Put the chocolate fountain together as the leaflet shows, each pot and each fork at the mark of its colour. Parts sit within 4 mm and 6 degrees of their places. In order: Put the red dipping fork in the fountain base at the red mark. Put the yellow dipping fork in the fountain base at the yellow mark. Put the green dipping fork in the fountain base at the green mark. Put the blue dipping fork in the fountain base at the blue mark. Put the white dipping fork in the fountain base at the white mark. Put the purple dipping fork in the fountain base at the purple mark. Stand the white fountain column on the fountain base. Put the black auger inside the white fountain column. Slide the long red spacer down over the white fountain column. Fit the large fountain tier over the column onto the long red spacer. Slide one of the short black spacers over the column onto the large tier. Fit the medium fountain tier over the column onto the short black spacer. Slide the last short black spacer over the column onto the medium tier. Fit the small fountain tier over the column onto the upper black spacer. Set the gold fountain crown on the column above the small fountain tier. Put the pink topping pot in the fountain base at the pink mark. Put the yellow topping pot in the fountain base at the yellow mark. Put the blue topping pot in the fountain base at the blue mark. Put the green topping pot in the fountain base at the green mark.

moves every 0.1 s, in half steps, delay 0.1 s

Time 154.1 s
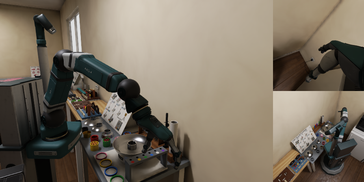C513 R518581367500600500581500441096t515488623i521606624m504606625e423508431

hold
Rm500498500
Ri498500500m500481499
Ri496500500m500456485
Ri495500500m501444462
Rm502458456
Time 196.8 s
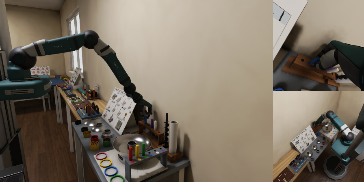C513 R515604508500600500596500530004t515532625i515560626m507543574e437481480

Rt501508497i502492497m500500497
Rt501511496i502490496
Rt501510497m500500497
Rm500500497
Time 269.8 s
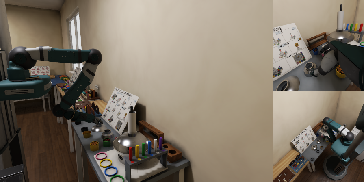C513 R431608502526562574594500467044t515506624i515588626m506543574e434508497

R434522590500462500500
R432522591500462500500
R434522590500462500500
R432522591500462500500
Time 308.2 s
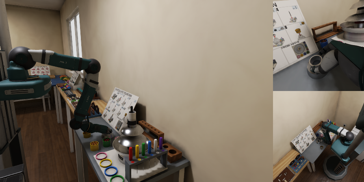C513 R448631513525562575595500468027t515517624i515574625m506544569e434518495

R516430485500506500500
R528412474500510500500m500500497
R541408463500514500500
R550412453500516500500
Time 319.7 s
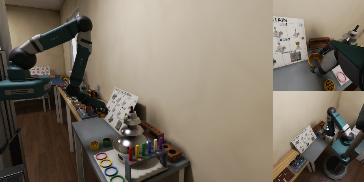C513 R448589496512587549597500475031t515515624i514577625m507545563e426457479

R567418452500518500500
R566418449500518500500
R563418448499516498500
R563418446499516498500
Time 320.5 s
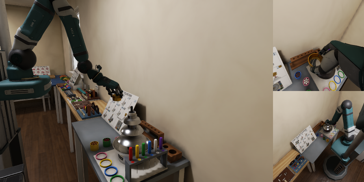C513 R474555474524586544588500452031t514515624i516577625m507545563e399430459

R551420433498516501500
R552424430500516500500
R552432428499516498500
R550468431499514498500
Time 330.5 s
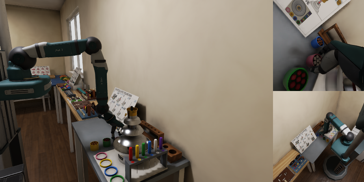C513 R472633488500598480586511550029t515515625i516575625m506544572e440490478

Rm500500497
Rm500500497
Rm500500497
R499490498
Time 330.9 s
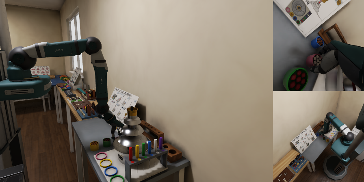C513 R472633488500598480586511550029t515516624i516575626m506544568e440490478

R499474498m500500497
R498450494
R493426488500502500500m500500497
R484416470500506500500
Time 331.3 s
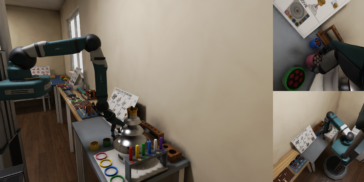C513 R471626487500598480586510550029t515516624i516575626m506544565e438481477

R472422449500510500500
R462442429500516500500
R457466416500520500500
R454488409501522502500
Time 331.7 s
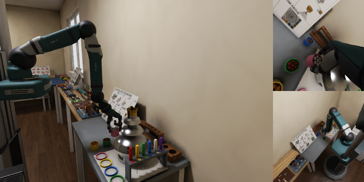C513 R466612478499598480589510544029t515516624i516575626m506544563e435469471

R453504407499524503500
R455518412498522501500
R460532423500520500500
R468544440500518500500
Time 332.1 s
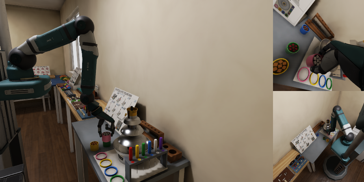C513 R455613458495598481596510527029t515516624i516575626m506544563e437471456

R479554457500512500500
R489552472498506501500
R494544485
R498530494500502500500
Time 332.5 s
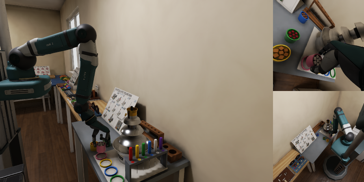C513 R451624451493598481598511519029t515516624i516575626m506544563e441482450

hold
R499502498
hold
hold
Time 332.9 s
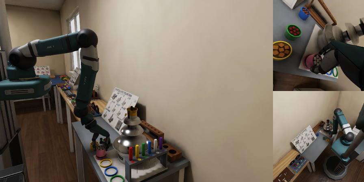C513 R451626450493598481598511519029t515516624i516575626m506544563e442484450

hold
R500502500499500498500
Rt502516497i501483496m500501499
R502504499499500498500
R502504499501500497500
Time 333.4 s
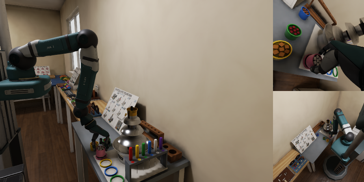C513 R451627450494598481598510519029t515516624i515575625m506545563e442485450

R502506499
R500510500
R500512500500500500500
R500512500
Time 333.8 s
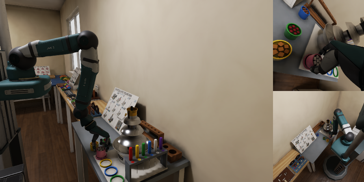C513 R451629450495598481598509519029t516515624i515574625m506545562e442487450

hold
R500502500
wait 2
R500502500t501509499i501492499
Rt500501500i500499500
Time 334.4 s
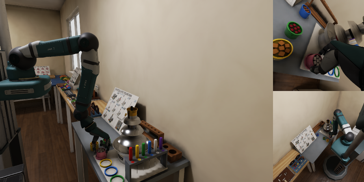C513 R452630450495598481598509519029t516515624i515574625m506545562e443488450

Rt500498500i500502500
Rt500496500i500504500
Rt500490500i500511500m500499503
R500498500t500490500i500512500m500499506
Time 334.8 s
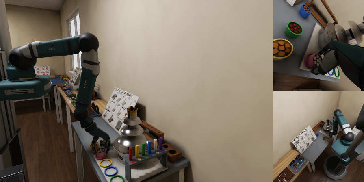C513 R452630450495598481598509519034t516512624i515578625m506545562e443489450

R500482500t500495500i500508500
R500462500i500502500m500500506
R498438501m500500506
R497424503502502499500m500500505
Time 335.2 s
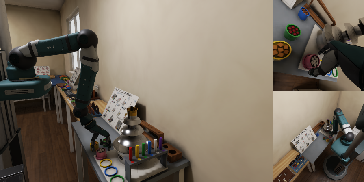C513 R451623450495598481598509519045t516505624i515587626m506544571e441481450

R491434514508508499500
R480458527514514499500m500500502
R471486541519520499500
R465508548523522498500
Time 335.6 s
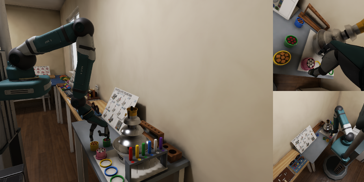C513 R448613455495599490599506510045t516506624i515587626m506544574e438472453

R461522554526522494500
R460524556526522494500
R460528556526518494500
R464532551523514493500
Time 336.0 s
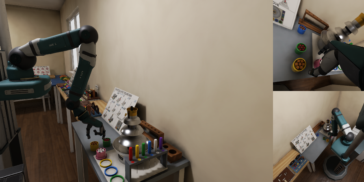C513 R440618467498600509600502496045t516506624i515587626m506544574e441482462

R473532536517510493500
R485528521509504496500
R493518509504502499500
hold
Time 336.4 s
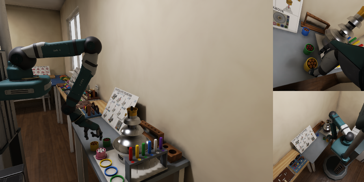C513 R436624472501599517600500491045t516506624i515587626m506544574e443492467

hold
hold
hold
R503522501t499505500i500496500
R503544501
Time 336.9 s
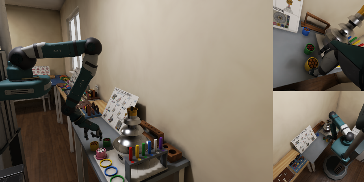C513 R436625473501598517600500491044t516506624i515587626m506544574e443494467

R500548500t499505500i500496500
R500536500t500504500i500496500
R500518500t500504500i500495500
R500506500
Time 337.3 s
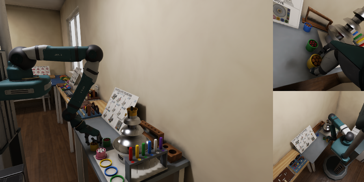C513 R436633473501598517600500491035t515512624i515581626m506544574e444502468

Rt500504500i500495500
Ri500495500
Rt500504500i500494500
Rt501500500i500499500
Rt501506500i501493499m500500499
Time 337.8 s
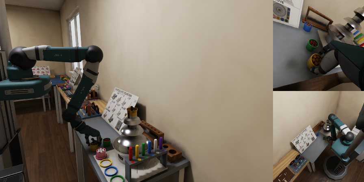C513 R436633473501598517600500491030t515515624i515576626m506544574e444502468

Rt501512499i501488498m500500497
Rt501516498i502484497
Rm500500497
R500498500t501517497i502483497m500500497
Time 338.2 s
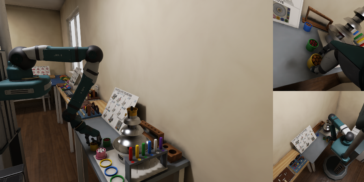C513 R436633473501598517600500491028t515516625i515575625m506544571e444502468

R500482500m500500497
R501462497m500500497
R505436490500504500500m500500497
R512420480500508500500
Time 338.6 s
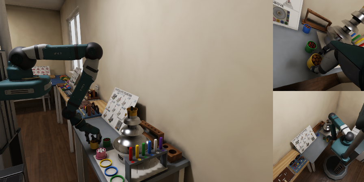C513 R437626472502598517600500490028t515516624i515575626m506544568e443494467

R522414463500514500500m500500497
R533422446500520500500
R542440430500524500500m500500497
R548458419500526500500
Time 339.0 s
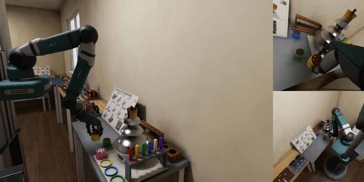C513 R443610462504598517597500477028t515516624i515575626m506544565e439475456

R550476414500526500500
R551490411500526500500m500501499
R549510417500522500500
R542526426498518501500
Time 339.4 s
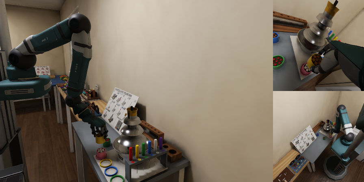C513 R454608445507598517592500460028t515516624i515575626m506545563e435469442

R533544440497514499500
R523554455499510498500
R513558472500506500500
R508556482500504500500
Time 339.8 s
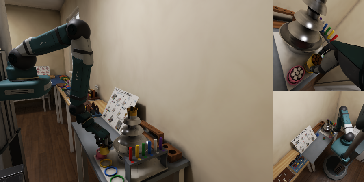C513 R459617436508598516589500453028t515517624i515575626m506545563e437476436

R505548490
R500538494
R499520496
R499506498
